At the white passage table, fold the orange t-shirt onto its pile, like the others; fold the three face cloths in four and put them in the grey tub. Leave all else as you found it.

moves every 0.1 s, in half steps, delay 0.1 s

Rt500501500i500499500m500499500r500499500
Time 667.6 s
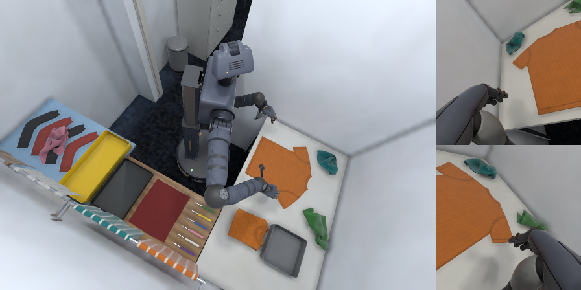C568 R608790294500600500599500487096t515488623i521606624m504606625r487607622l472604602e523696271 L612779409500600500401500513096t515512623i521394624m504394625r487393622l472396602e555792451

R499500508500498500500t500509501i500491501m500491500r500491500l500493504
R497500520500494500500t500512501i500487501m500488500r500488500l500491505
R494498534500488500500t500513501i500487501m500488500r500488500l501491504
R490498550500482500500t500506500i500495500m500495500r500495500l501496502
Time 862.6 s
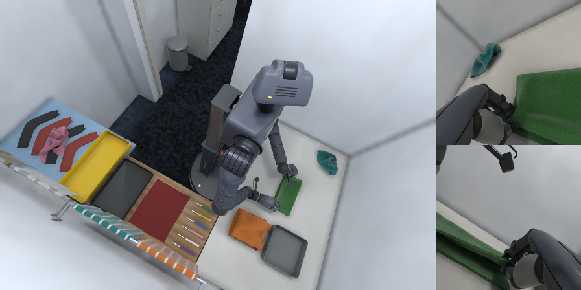C568 R634820276568569475562428469005t515538623i522559626m504557624r487559622l472562609e535751266 L663822327507600501402507481011t516465624i522439626m504440626r487439622l471434610e614757398

R497500503t500492501i499508499m500511501l501505500 Lt499507500i499495499m500494499r501495500l501498499
R497500503t500499501i499504499m500507501 Lt500501500i500501499m500498500
R497500501500502500500t500502500 Li500502500
Ri500498500 Ll500499500
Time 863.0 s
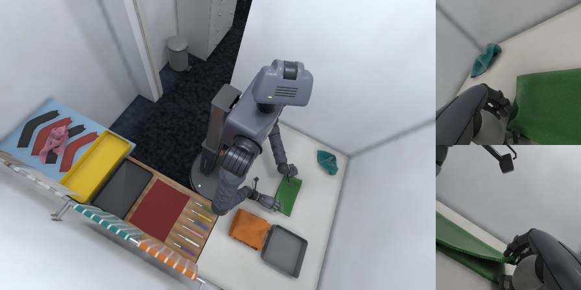C568 R633820277568569475562428469028t515527625i521571625m504569625r487566622l473568609e535751266 L663822327507600501402507481029t515475624i521431625m504431625r488431622l472430609e614757398

Ri500497500m500501501
Ri500496500m500500501
Ri500495499m500499500
Rm500498500
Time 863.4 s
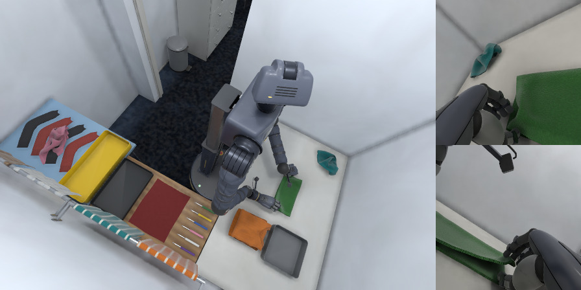C568 R633820277567570475562428468026t515528624i521569625m504569625r487566622l473568609e534751267 L663822327507600501402507481029t515475624i521431625m504431625r488431622l472429609e614757398

Ri500496500
Rm500499500
Ri500498500m500499500
Ri500498500
Ri500499500
hold
Rm500499501
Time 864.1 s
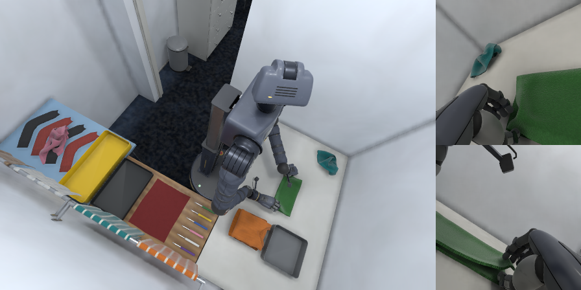C568 R633820277567569475562428468022t515528624i521564625m504566625r487566622l473568609e534751267 L663822327507600501402507481029t515475624i521431625m504431625r488431622l472429609e614757398

R497498501t500493500i500508500m500507500r500507500l500507500 L500496500t500506500i500494500m500494500r500494500l500494500
R490496505t500489500i500514500m500513500r500511500l500511500 L499492502
R479494509501500503500i499515500m500514500 L499484504
R470486512504500506500i499511500m500510500 L499474504
R469478510505496510500 L500466504
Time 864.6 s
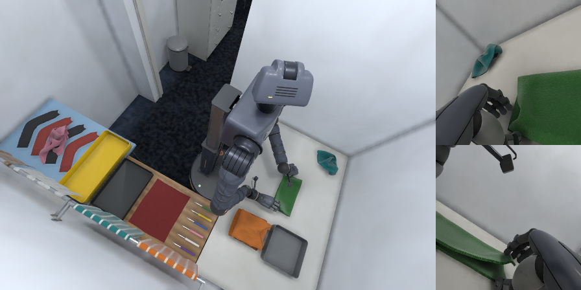C568 R631819278567570475563429468043t515519624i521576625m504578626r487576622l473578610e532750266 L663820327507600501402507481039t515480624i521426625m504426625r488426622l472424609e614757399

R480474503503490514500 L502464505499504502500
R491472497502482518500i501499500m500497500 L504468506499506502500
R500472494501476522500i501496500m500495500 L506476507501508503500
R505472493501472522500i501495500m500495500 L510480508500508504500
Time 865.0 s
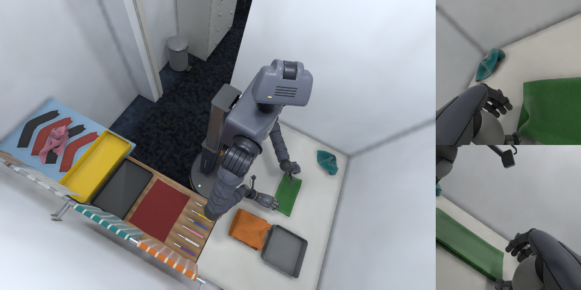C568 R626814279561577482572437471049t515517624i520582625m504582626r487577622l473579609e525745259 L663812328506600501402506484040t515481624i521425625m504426625r488425622l472423609e614757402

R505470493501470522500e501454441 L512480507499508504500
R505470491500470523500e508452439 L512480507499510504500
R508472490500470523500e514452445 L512482507500510504500
R507474492501470522500e521450448 L515484506500510504500
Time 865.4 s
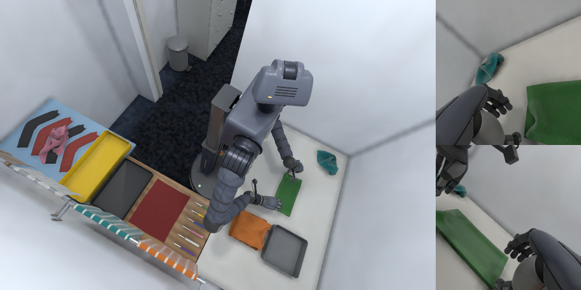C568 R627808278549587494586451489045t515517624i521577625m504577625r487577622l473579609e525736246 L666808330503600500401503490040t515481624i521425625m504426625r488425622l472423609e617756406

R510478491501470522500 L515484506499508504500
R511486493499470521500 L513486505499508502500
R510492495498468518500 L511490504499508502500e519494513
R511498493496468516500 L509492503499506502500
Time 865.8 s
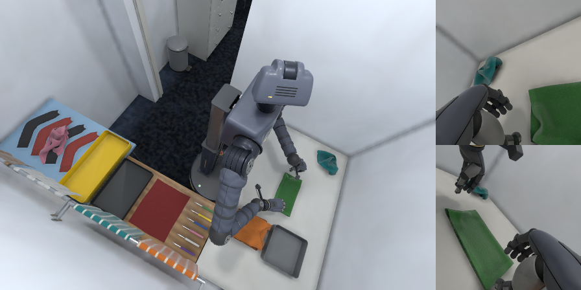C568 R628804277534594503593466510045t515517624i521577625m504577625r487577622l473579609e532725235 L669805331501600500400501497040t515481624i521425625m504426625r488425622l472423609e620755408

R515500493495466513500 L509492503500504500500
R517502494494466511500 L509494503500504500500
R517502494494466511500 L508494503500504500500
R520504492493466512500 L508494503500504500500
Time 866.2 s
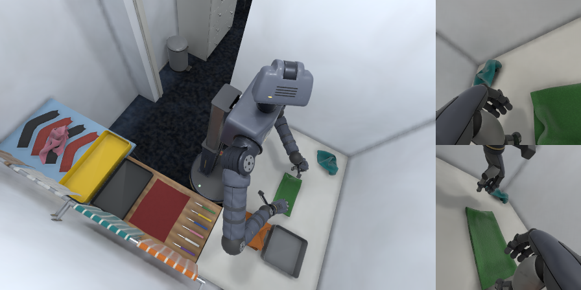C568 R631804275523597506590476535045t515517624i521577625m504577625r487577622l473579609e545715229 L671803332500600500400500501040t515481624i521425625m504426625r488425622l472423609e623754410

R524506492492464510500 L508494503500504500500
R527508491492464510500 L508494501500504500500
R527508491493466512500 L508494501500504500500
R529510491494466511500 L508496501500504500500
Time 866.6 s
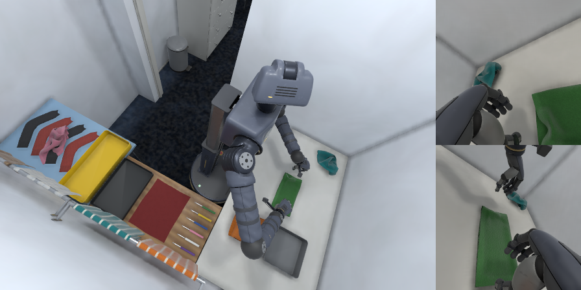C568 R635806274514599506579485560045t515517624i521577625m504577625r487577622l473579609e563705227 L672802332500600500400500504040t515481624i521425625m504426625r488425622l472423609e624754411

R529512491492466510500 L508496501500504500500
R529514491492466510500 L508496501
R529514491494470511500 L508496501500502500500
R524512494495476509500 L506498502500504500500
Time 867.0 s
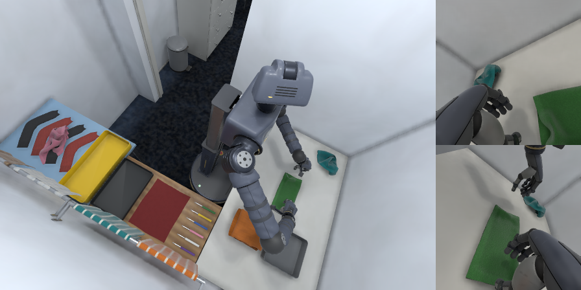C568 R641808271505600503561495579045t515517624i521577625m504577625r487577622l473579609e580700233 L674801332500600500400500507040t515481624i521425625m504426625r488425622l472423609e626753412

R517508495496482505500 L504500501
R510506497497488503500 L502500501
hold
R502500501
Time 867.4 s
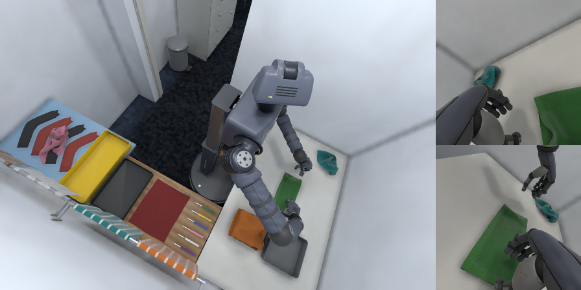C568 R645810270500600500549500587045t515517624i521577625m504577625r487577622l473579609e588701238 L675801332500600500400500509040t515481624i521425625m504426625r488425622l472423609e627753413

hold
hold
R500504500
R498508499503500499500
R498514499503498497500
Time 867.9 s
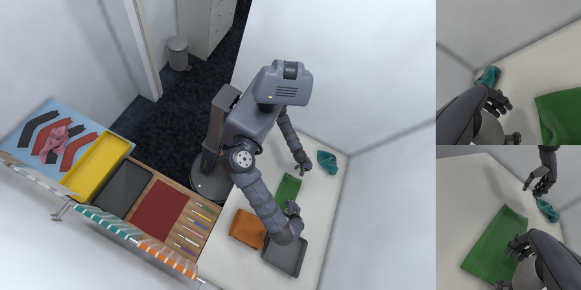C568 R646811270500600500549500587045t515517624i521577625m504577625r487577622l473579609e588701238 L675801332500600500400500509040t515481624i521425625m504426625r488425622l472423609e627753413

R498518499503498497500
R500522500505498498500
R502524501505498498500
R502524501505498498500
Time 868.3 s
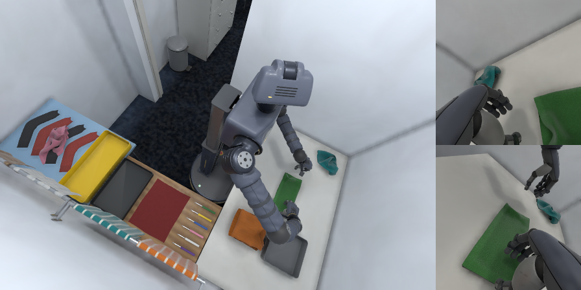C568 R645815270502600503548497588045t515517624i521577625m504577625r487577622l473579609e587707240 L675800332500600500400500509040t515481624i521425625m504426625r488425622l472423609e627753413

R500524500
R500524500505500498500
R501524498505498498500
R499522497503498497500
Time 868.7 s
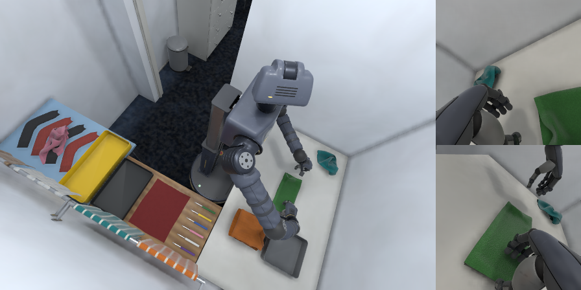C568 R646820270503600507547493588045t515517624i521577625m504577625r487577622l473579609e586714243 L675801332500600500400500509040t515481624i521425625m504426625r488425622l472423609e627753413

R500520500503498497500
R499514502
R500510500503500499500
hold
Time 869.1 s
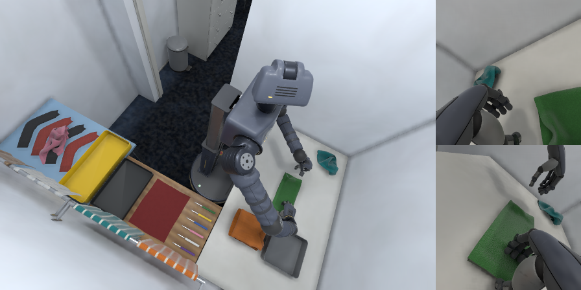C568 R646824270505599509545490589044t515517624i521577625m504576625r487577622l473579609e586719247 L675801332500600500400500509040t515481624i521425625m504426625r488425622l472423609e627753413

hold
hold
R501506503t500504500i500495500m500495500r500494500l500496500
hold
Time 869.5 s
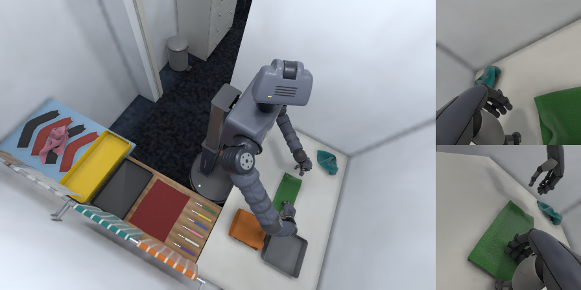C568 R646824270505599510545489588044t515517624i521577625m504576625r487577622l473579609e585719247 L675800332500600500400500509040t515481624i521425625m504426625r488425622l472423609e627752413

R502506505503500499500m500495500r500494500
R502506507t500504500i500496500m500495500r500494500l500496500
R502506507503500497500i500496500m500495500r500494500
R502506507505500498500t500505500i500496500m500494500r500494500l500496500
